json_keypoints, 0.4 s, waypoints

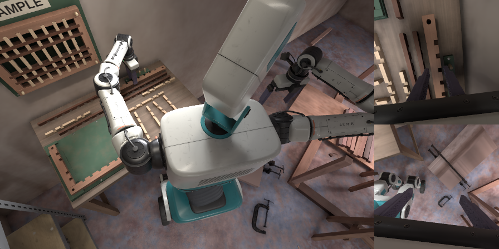R 225 -370 1039, 0 0 -100, 0 -100 0, 128. L 637 237 844, 0 0 -100, 91 41 0, 39. Base. Camera -162 194 1729, 45 -19 -87, -24 -97 9
{"right": {"points": [224.8, -369.7, 1158.6, 225.0, -295.7, 1038.6, 225.0, -443.7, 1038.6]}, "left": {"points": [637.5, 237.2, 963.9, 664.1, 248.9, 843.9, 610.5, 224.9, 844.0]}, "base": [0.0, 0.0, 0.000]}

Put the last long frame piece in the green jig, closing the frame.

{"right": {"points": [224.9, -369.7, 1158.6, 225.1, -295.8, 1038.5, 225.1, -443.8, 1038.6]}, "left": {"points": [637.6, 237.3, 949.6, 664.2, 248.9, 829.5, 610.6, 224.9, 829.7]}}
